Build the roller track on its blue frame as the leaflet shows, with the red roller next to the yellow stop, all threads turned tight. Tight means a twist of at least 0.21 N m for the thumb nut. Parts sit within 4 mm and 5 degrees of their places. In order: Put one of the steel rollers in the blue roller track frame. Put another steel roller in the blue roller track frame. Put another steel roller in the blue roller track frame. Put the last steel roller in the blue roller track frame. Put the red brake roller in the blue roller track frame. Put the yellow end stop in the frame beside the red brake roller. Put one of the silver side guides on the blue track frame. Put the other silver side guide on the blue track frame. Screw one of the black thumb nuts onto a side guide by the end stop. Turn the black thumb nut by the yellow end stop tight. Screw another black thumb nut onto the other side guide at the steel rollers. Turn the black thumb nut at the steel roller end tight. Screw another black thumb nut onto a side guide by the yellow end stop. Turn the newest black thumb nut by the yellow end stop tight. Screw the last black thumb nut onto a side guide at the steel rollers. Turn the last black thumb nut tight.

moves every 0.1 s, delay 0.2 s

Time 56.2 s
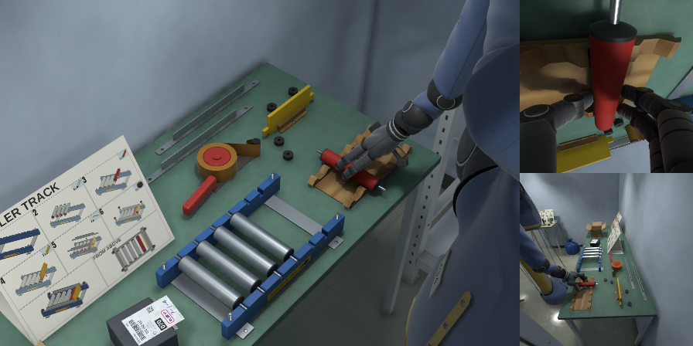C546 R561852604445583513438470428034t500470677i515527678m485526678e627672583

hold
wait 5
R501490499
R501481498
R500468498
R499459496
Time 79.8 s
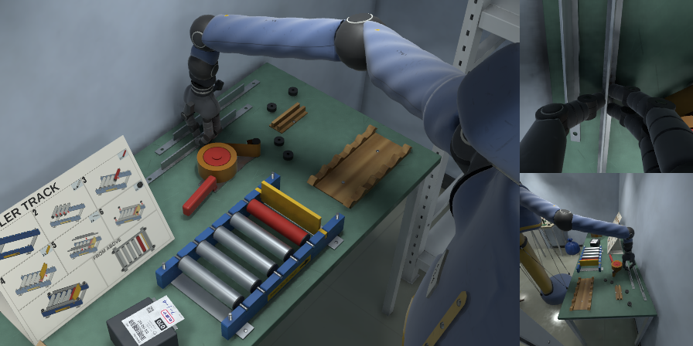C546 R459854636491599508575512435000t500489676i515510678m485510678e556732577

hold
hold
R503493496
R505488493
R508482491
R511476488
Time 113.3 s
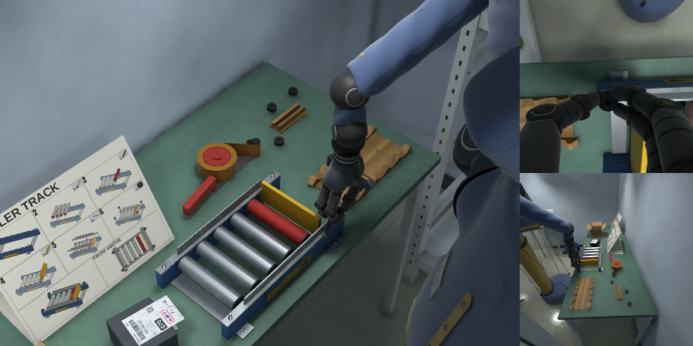C546 R549839554500600500420500440017t500479676i515517677m485521678e627683584

R500499499501548500500
R500499499501549500500
R500499499500549500500
R500499499500548500500
R501499499501548500500
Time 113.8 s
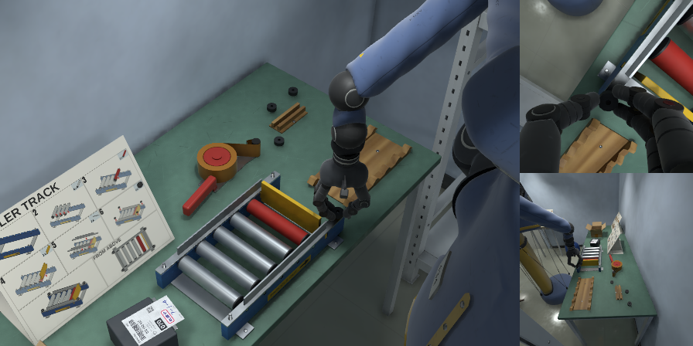C546 R549839553500600500403500524017t500479676i515517677m485521678e627684584

R501499499501548500500
R501499499500544500500t500509497i500495499m500490497
R501499499500528500500t500503499i500498500m500497499
R502499499500512499500t500499500i500501500m500501500
Rt500497500i500502500m500502500
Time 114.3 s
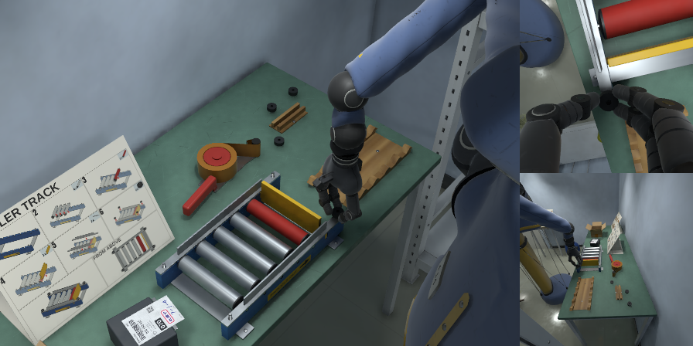C546 R548839553499600500452500588018t500479676i515518677m485521679e627684584

R502499500t500496500i500503500m500503500
R502499500500500500500i500503500
hold
R502499499500495500500
R501498499500478500500e503502500
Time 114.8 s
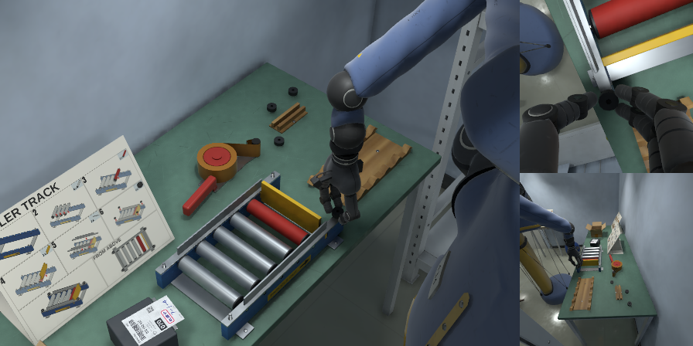C546 R549839553500600500458500591026t500475676i515522677m485525679e627684584

R501497500500461500500
R501497500500452500500i500499499
R502498499500451500500i500500499
R501497499500451500500t500499500i500501500
R500496500500452500500i500500501
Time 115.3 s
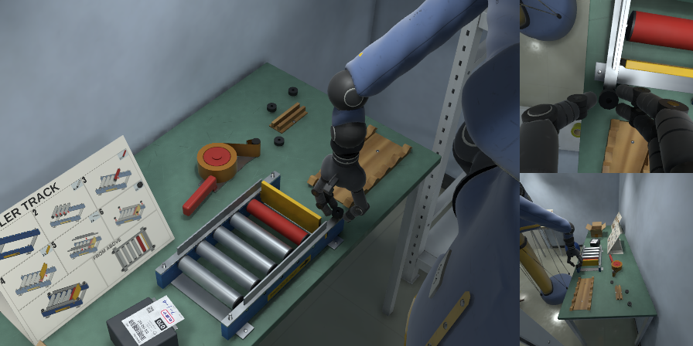C546 R549839553500600500415500553027t500475676i515523677m485526679e628684584

R500497500500451500500m500500499
R500497500500451500500i500501501
R500497500500452500500e502500500
R500497500500452500500
R499497500500451500500
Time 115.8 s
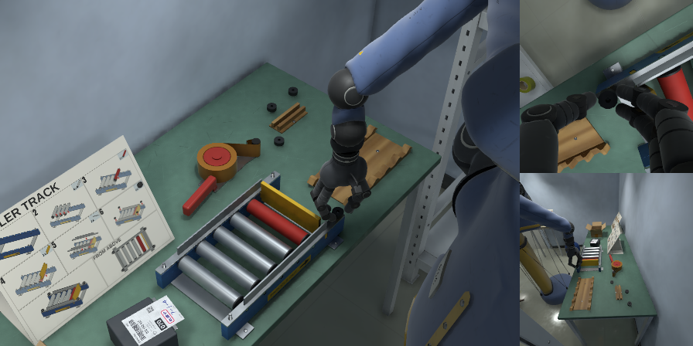C546 R549838554500600500406500466028t500474676i515524678m485525678e627683584

R500497499500451500500
R499497499500451500500
R500497499500452500500
R499497499500452500500e501501500
R500497499500451500500
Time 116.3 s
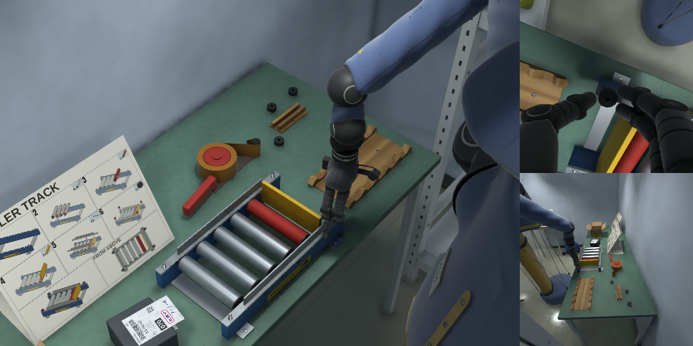C546 R548837554500600500468500405028t500474676i515524678m485525678e628683584

R499498498500451500500
R500499498500452500500i500501500
R499499498500452500500
R500499498500451500500
R500500498500451500500
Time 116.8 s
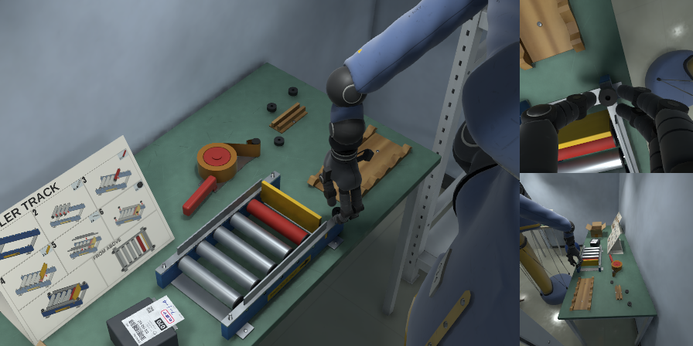C546 R548837554500600500554500416028t500474676i515525678m485525678e627683584

R500500498500452500500e501503500
R501500497500452500500
R500500497500451500500
R501500498500451500500
R501500498499451500500
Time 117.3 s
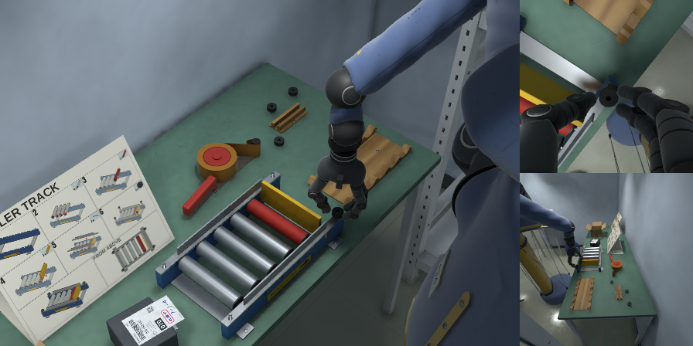C546 R548838553500600500599500490029t500474676i515525678m485525678e627683584

R502500498500452500500
R502500497500452500500
R501500498500452500500
R501500498500457500500t500504500i500495500m500495500
R501499499500473500500m500490500
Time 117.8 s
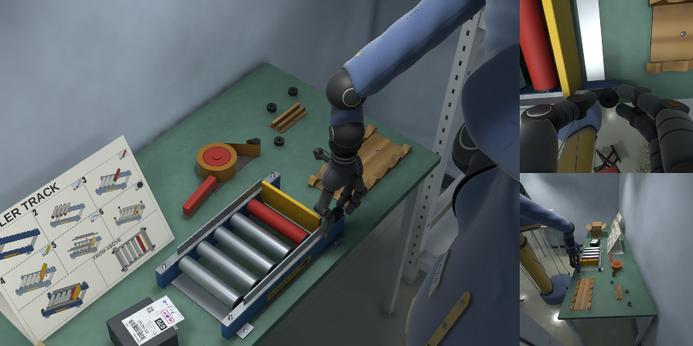C546 R548838553500600500570500571029t500474676i515525678m485525678e626683584

R501498499500489500500t500504500i500495500m500495500
Rt500504500i500501500m500501500
Rt500504499i500497499m500497499
R501499498500500500500t500508497i500493497m500492497
Rt500509496i500491497m500490497
R501499499500506500500
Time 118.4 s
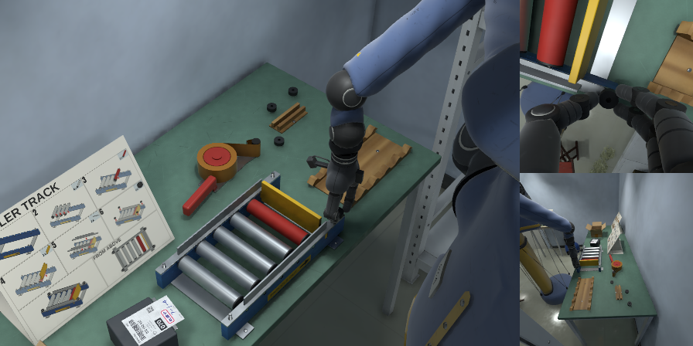C546 R548839553500600500542500591021t500478677i515522678m485522678e626683584

R500498499500524500500i500491498e502502500
R500498499500540500500t500509497i500492498
R499498499500548500500t500510497i500492498
R500498499501549500500t500511496i500491497m500490497
R500498500501549500500t500513495i500489496m500489496
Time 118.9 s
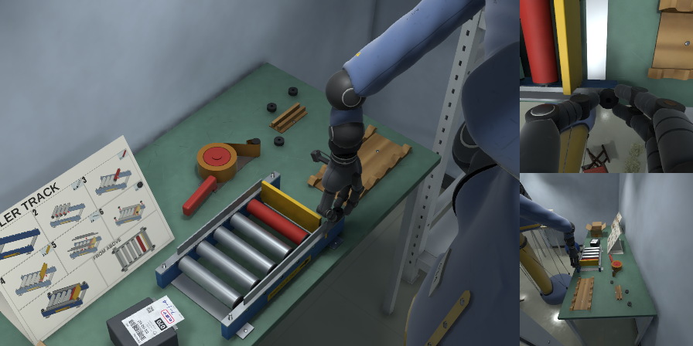C546 R548839553500600500574500567019t500479676i515521678m485520678e626684584

R500498500500549500500
R501498500500549500500
R501498500501549500500e505501499
R501498500501549500500
R501498499500548500500
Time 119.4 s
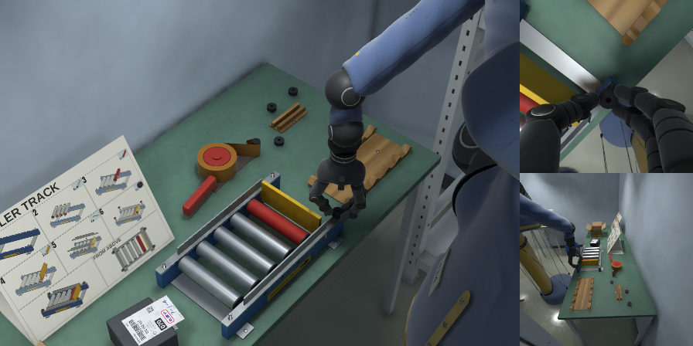C546 R548839554500600500599500483018t500479676i515520678m485519678e626683584

R501498499500548500500
R501498499501549500500
R502498499501549500500
R502498499500549500500
R502498499500549500500
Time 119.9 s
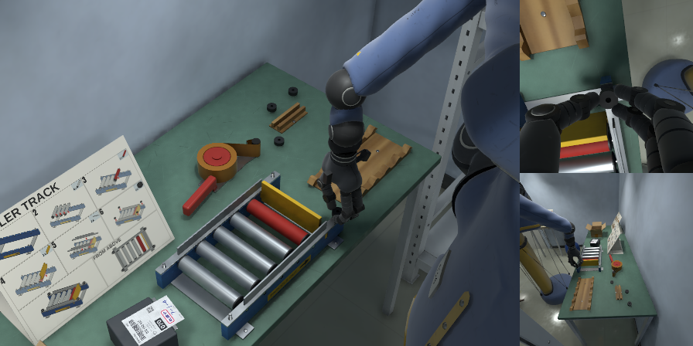C546 R548839554500600500548500412018t500479676i515520678m485519678e626684584

R502498499500549500500
R502498498500549500500e502502500
R502498498500549500500
R502498498500549500500
R502498497501548500500
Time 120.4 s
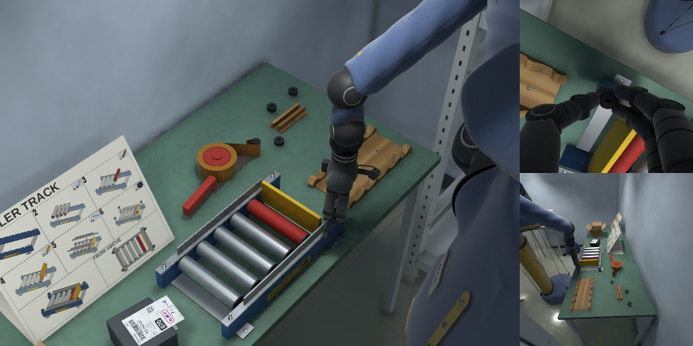C546 R548839554500600500461500408018t500479676i515520678m485519678e627683584

R502498497501549500500
R501498497500549500500
R501498497500549500500
R501498497500548500500e502503500
R501498497500548500500
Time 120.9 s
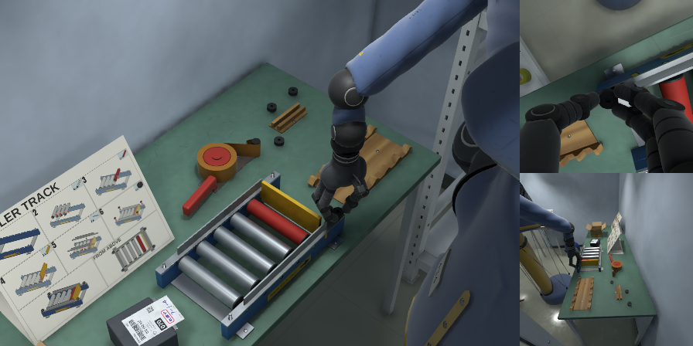C546 R549839554500600500404500474018t500479676i515520678m485519678e627683584

R500498497500548500500
R500498497500549500500
R500498497500549500500
R500498497501549500500
R500498497501542500500t500508497i500494498m500494498
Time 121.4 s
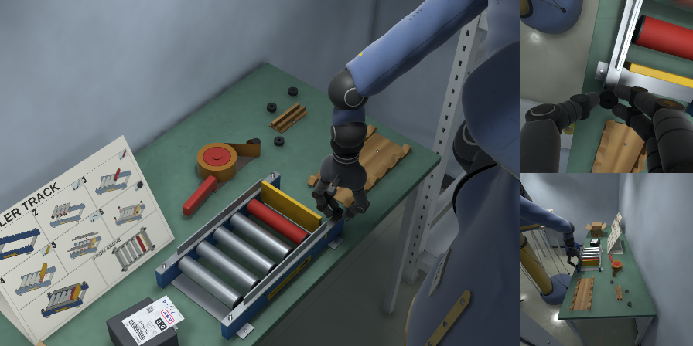C546 R549839553500600500419500559018t500479676i515520678m485519678e628684584

R500498498500525500500t500501500i500499500m500499500
R500497498500510500500t500499500i500501500m500501500
Rt500497500i500502500m500502500
Rt500497500i500502500m500502500
hold
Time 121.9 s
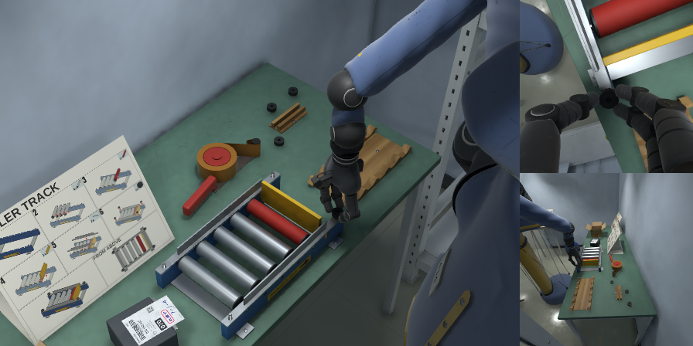C546 R549839553500600500457500590022t500478676i515522678m485522678e627684584

Ri500501499m500501499
R501499500500493500500
R501498500500474500500
R501497500500458500500e504499499
R501497499500452500500t500499500m500501500
R501497499500452500500i500501501
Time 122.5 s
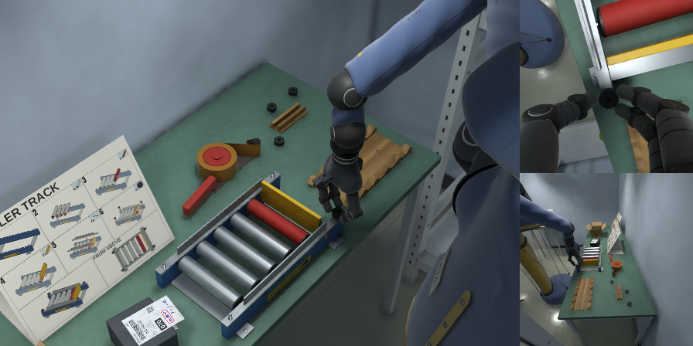C546 R549839553500600500443500582026t500475676i515524677m485524677e627684584

R501497500499451500500t500499500
R501497500499451500500t500499500
R500497500500451500500
R500497500500451500500m500501501e502501500
R501497500500451500500
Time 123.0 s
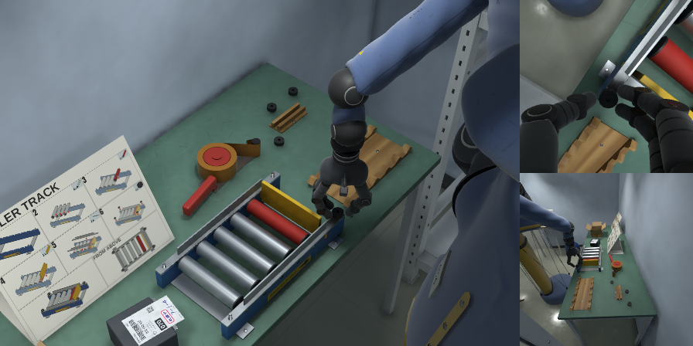C546 R549838553500600500400500507028t500474676i515525678m485524677e628683584

R500497500500452500500
R500498499500452500500
R499497500500451500500
R500497500500451500500
R499498499500452500500
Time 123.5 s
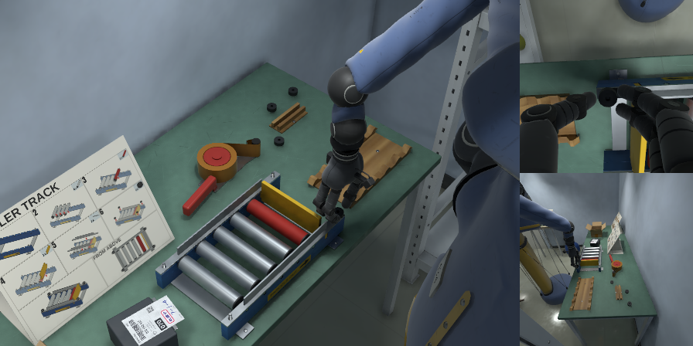C546 R549837554500600500432500427029t500474676i515525678m485526678e628683584

R499499498500452500500
R500499498500452500500e501503500
R499498499500451500500
R499498498500451500500
R500499498500451500500
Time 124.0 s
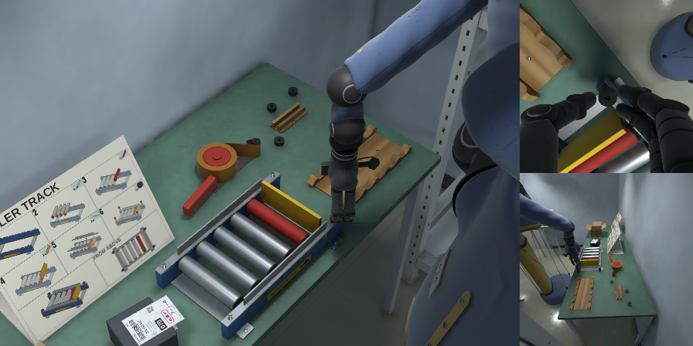C546 R548837554500600500515500401029t500474676i515525678m485526678e628683584

R500500498500452500500
R500500498500451500500
R500500497499451500500
R501500497499452500500
R501500498500452500500
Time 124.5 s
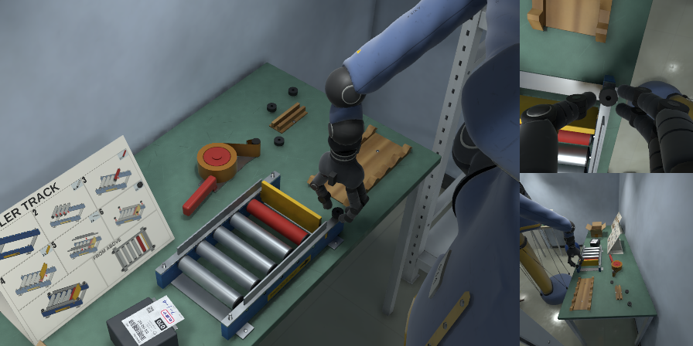C546 R547837554500600500587500451029t500474676i515525678m485526678e627683584

R501500498500451501500e501503500
R501500497500451500500
R501499498500452501500
R501500498500452500500
R502500498500451500500
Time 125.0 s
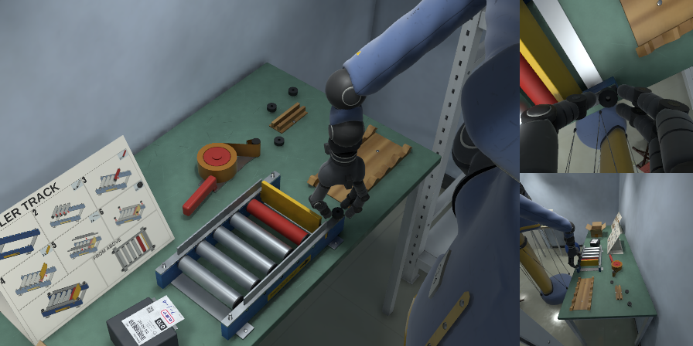C546 R548838553500600500593500538029t500474676i515525678m485526678e626684584

R502500498500459500500t500505500i500495500m500494500
R501499499500477500500
R501499499500492500500i500495500m500494500
R501499498500498500500t500505500i500500499m500499499
Rt500504498i500496498m500495498
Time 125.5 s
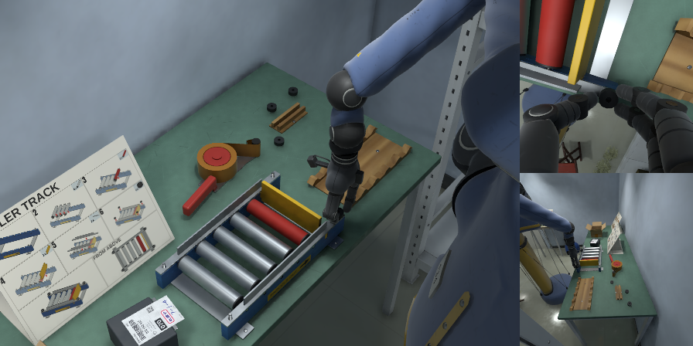C546 R548839553500600500544500590023t500477676i515523678m485522679e626683584

Rt500509496i500492497m500491497
Rt500513494i500487496m500487495
R500498499500509500500m500488496
R500498499500528500500
R499498499500543500500t500510496i500491497m500491497
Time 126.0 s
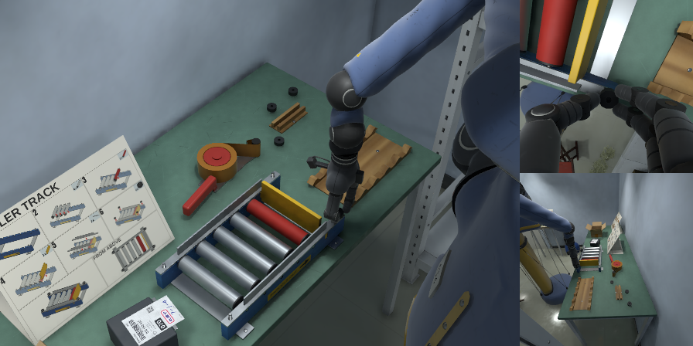C546 R548839553500600500543500590018t500480676i515521678m485520678e626683584

R499498499500548500500t500509497i500492498m500492498
R500498500501549500500t500511496i500490497m500490497
R500498500501549500500t500512495i500489496m500489496e503502500
R500498500500549500500
R500498500500550501500t500513495
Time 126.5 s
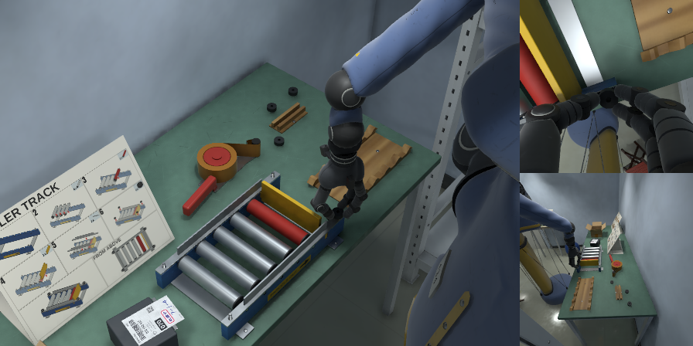C546 R548839553500600500594500533018t500479676i515521678m485520678e625683584

R501498500501549500500
R501498500501549500500
R501498500500549500500
R502498500500549500500
R502498499500549500500
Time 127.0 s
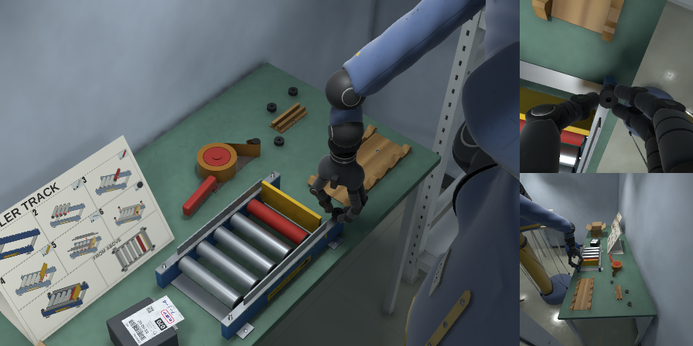C546 R548839554500600500584500446018t500479676i515520678m485519678e626684584

R502498499501549500500e504501499
R502498499501549500500
R502498499500548500500
R502498499500548500500
R502498498500549500500
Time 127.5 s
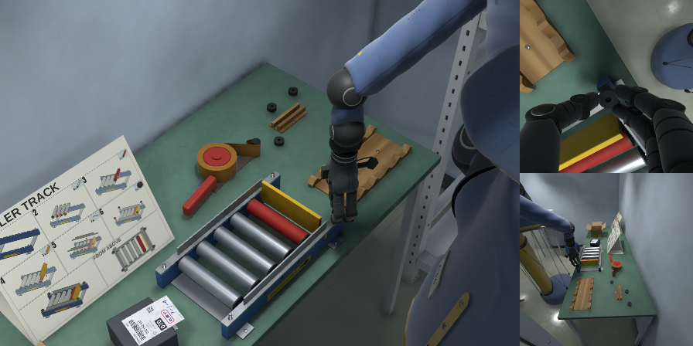C546 R548839554500600501510501401018t500479676i515520677m485519678e627684584

R502498498500549500500
R502498498500549500500
R502498497500548500500
R502498497500549500500e502503500
R502497497500549500500
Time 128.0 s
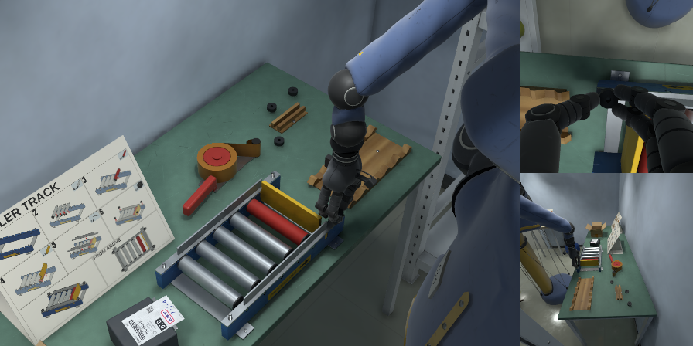C546 R549839554500600500428500430018t500479676i515520677m485519678e627683584

R501498497500549500500
R501498497500549500500
R501497497500549500500
R500498497500549500500
R500498497500549500500
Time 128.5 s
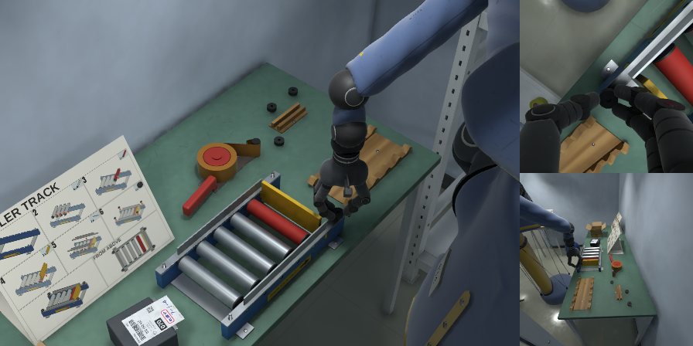C546 R549839554500600500401500513018t500479676i515520677m485519678e628684584

R500497497500548500500
R500498497500548500500
R500498497500539500500t500507498i500495499m500495499e501503500
R500497498501522500500t500499500i500499500m500499500
R500497498500508500500t500498500i500501500m500501500
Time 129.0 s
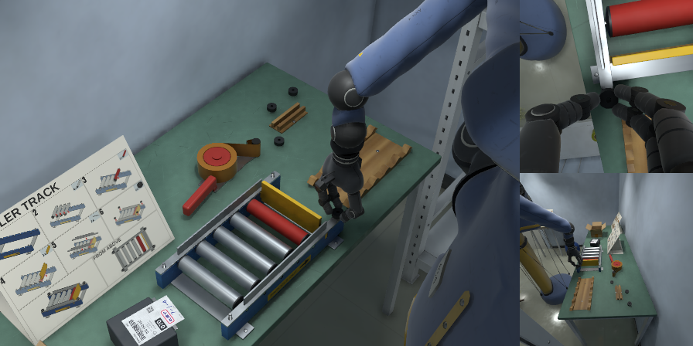C546 R549839553500600500447500585018t500479676i515521677m485520678e627684584

Rt500497500i500502500m500502500
Ri500502499m500502499
Rt500498500
hold
R500498499501489500500
R501498499500470500500
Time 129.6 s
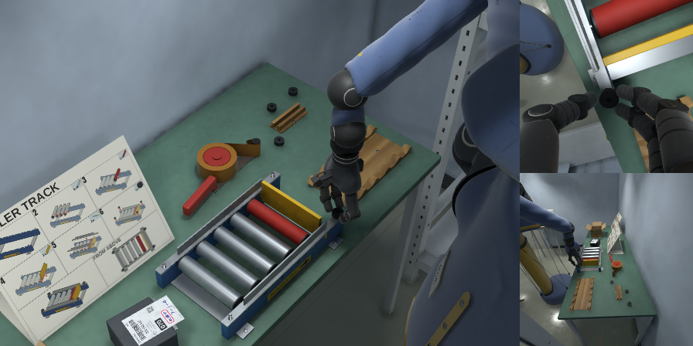C546 R549839553500600500458500591025t500476676i515524677m485524678e628684584

R501498500500456500500
R502497500500452500500
R502497500500452500500m500501500
R501497500500452500500t500499500
R500497500500451500500e505499499
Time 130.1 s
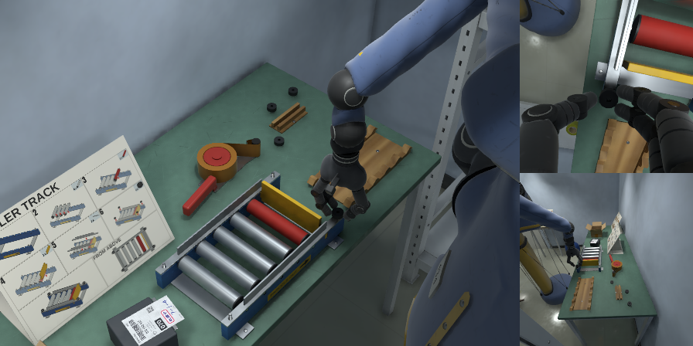C546 R549838553500600500412500547026t500475676i515524677m485523678e627684584

R501497500500451500500i500501500
R500497500500451500500i500501501
R500497500500451500500
R500497500500452500500t500499500
R500497500500452500500
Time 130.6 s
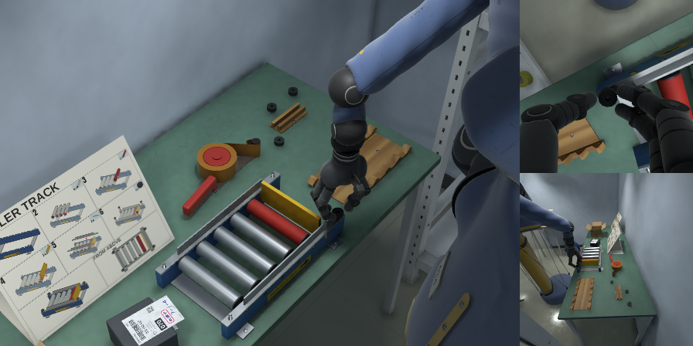C546 R549837554500600500408500460028t500474676i515525678m485524678e628683583

R499497499500451500500m500501500
R500498499500451500500
R500498499500451500500e502502500
R499498499500452500500
R499498499500452500500
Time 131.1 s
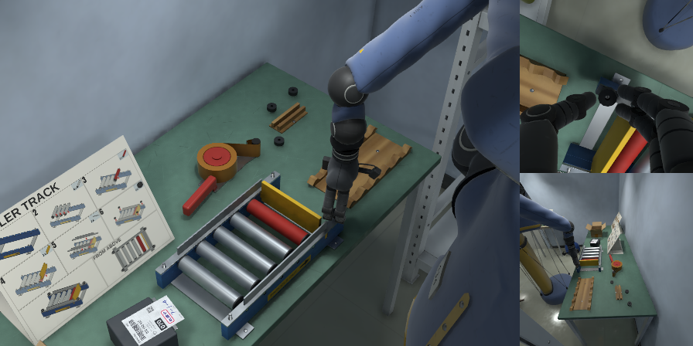C546 R549837554500600500474500403029t500474676i515525678m485525678e628682583

R500499498500451500500
R499499498500451500500
R500500498500451500500
R500500498500451500500
R500500497500452500500
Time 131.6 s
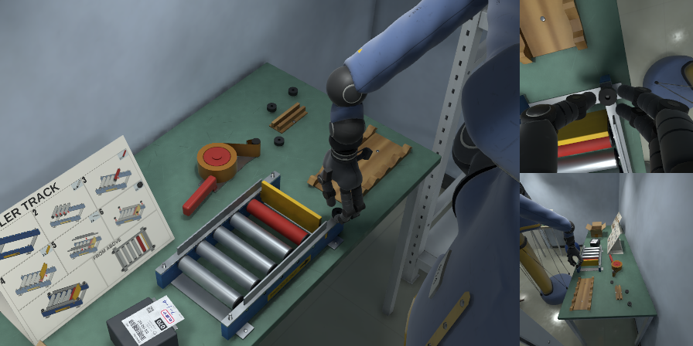C546 R548837554500600500560500420029t500474676i515525678m485525678e627683584

R500500497500452500500
R500500498500451500500e502501500
R501500498500451500500
R500500497500452500500
R501500497500451500500
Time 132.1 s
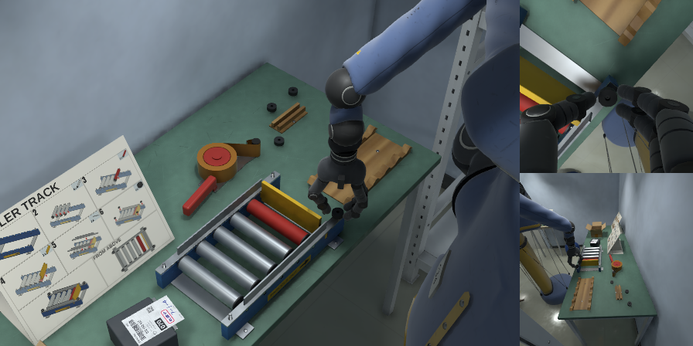C546 R548838554500600500600500497029t500474676i515525678m485525678e626683584

R502500498500451500500
R502499498500452500500
R502500498499452500500i500499500
R501500498499463500500t500508500i500495500m500492500
R501499499500480500500t500510500m500490500
